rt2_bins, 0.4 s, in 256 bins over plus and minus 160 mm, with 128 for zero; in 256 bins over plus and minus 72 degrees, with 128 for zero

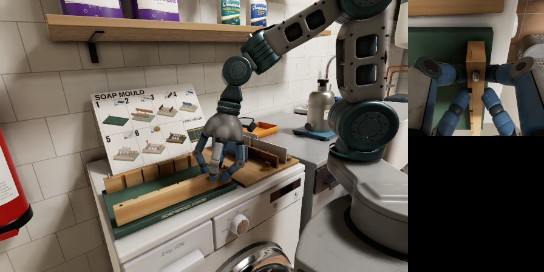R 400 145 61, 3 29 -96, -63 75 21, 26, tips 0 -23 156, 22 0 156, 0 22 156, -23 0 156. Base. Camera 7 466 327, 76 -57 -30, -61 -79 -7

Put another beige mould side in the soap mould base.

0 128 128 126 128 128 128 235 128 113 136 153 128 146 128 154 148 103 128 146 128 128 128
